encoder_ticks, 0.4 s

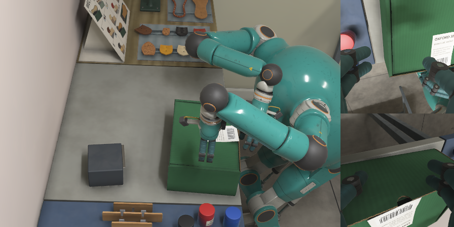R joints 138 14 -63 114 78 -92 52, 292 205 94, 34 35 -87, 12 90 41, 79, tips 0 -49 145, 12 48 147, -12 47 147. L joints 151 90 -89 83 -53 112 -75, 473 329 229, -9 -24 -97, -32 -91 26, 69, tips 0 43 146, 12 -43 147, -12 -43 147. Torso joints 325. Base. Camera 833 1269 1231, -19 -72 -67, -98 21 5
3621,2207,1332,3340,2939,1005,2636,79,0,-49,145,12,48,147,-12,47,147,3767,3071,1035,2990,1448,3326,1198,69,0,43,146,12,-43,147,-12,-43,147,325,0,0,2048

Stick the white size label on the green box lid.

3584,2253,1320,3335,2923,1025,2571,80,0,-49,145,12,48,147,-12,48,147,3766,3070,1035,2988,1448,3326,1197,69,0,44,146,12,-43,147,-12,-43,147,325,0,0,2048
